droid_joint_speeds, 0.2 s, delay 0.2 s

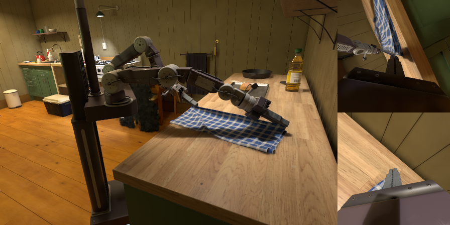R joints 35 77 35 -7 5 -40, 684 -630 950, 72 -52 -46, -11 -74 66, 2. L joints -38 50 109 149 51 68, 460 -251 946, 43 -83 -36, 34 51 -79, 2. Torso joints 639. Camera 52 -1214 1297, 24 90 -35, 96 -28 -5

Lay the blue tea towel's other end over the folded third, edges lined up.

[0.00, 0.04, -0.07, -0.03, 0.04, 0.03, 0.96, 0.01, 0.00, 0.00, -0.01, 0.00, 0.00, 0.96, 0.000]
